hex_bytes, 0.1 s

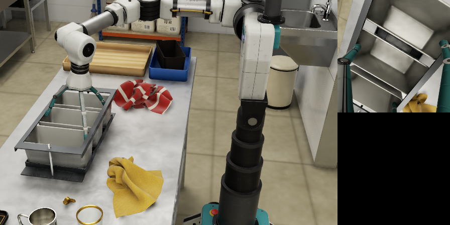R -295 841 1323, -12 99 2, 98 12 -15, 175, tips 0 -110 194, 116 70 180, -117 70 179. Base. Camera 926, 2 51 86, 100 -3 0

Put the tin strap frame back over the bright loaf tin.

800800800800800800000800800800800800800800800800800800800
